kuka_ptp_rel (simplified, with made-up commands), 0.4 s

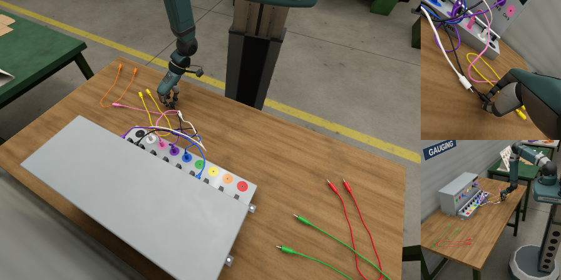R joints 33 69 118 -44 0, 437 -227 835, 0 0 -100, 84 -54 1, 3, tips 15 34 124, 16 59 126, 6 44 71. Torso joints 829. Camera 929 135 1447, -51 -20 -83, -35 94 -1

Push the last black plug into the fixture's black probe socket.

PTP_REL {A1 -0.63, A2 0.34, A3 1.46, A4 -3.00, A5 -14.99}
GRIP(0.0)
